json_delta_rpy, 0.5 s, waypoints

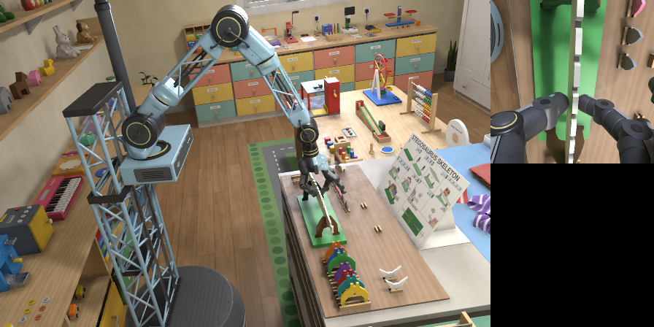R 697 7 149, 11 2 -99, 98 14 11, 8, tips 0 -16 175, 30 98 175, 0 15 177, -30 95 176. Camera 612 -1371 1071, -12 87 -48, 99 7 -12

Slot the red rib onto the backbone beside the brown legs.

{"arm": {"position": {"x": 3.0, "y": -22.7, "z": 26.5}, "rotation": {"roll": 0.1, "pitch": 0.5, "yaw": 0.0}, "grip": 0.12, "thumb": {"thumb_x": 0.0, "thumb_y": -5.3, "thumb_z": 1.0}, "index": {"index_x": 0.0, "index_y": 24.7, "index_z": -17.2}, "middle": {"middle_x": 0.0, "middle_y": 5.2, "middle_z": 1.0}, "ring": {"ring_x": 0.0, "ring_y": 27.1, "ring_z": -16.6}}}
